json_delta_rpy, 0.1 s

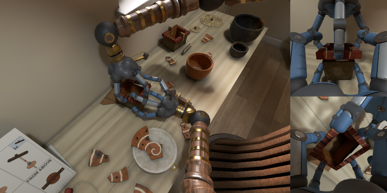R 742 -73 116, -27 6 -96, 22 98 0, 110, tips 0 -63 179, 78 3 178, -1 67 179, -79 3 178. L 693 -59 117, 97 -22 -1, -15 -69 71, 140, tips 0 80 180, 73 0 179, 3 -80 179, -79 3 179. Base. Camera 546 334 720, 17 -53 -83, -96 -29 -2

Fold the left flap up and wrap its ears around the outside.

{"right": {"grip": 0.48}, "left": {"grip": 0.74, "middle": {"middle_x": -1.2, "middle_y": -1.3, "middle_z": 0.0}, "ring": {"ring_x": -1.4, "ring_y": -1.2, "ring_z": -0.1}}}
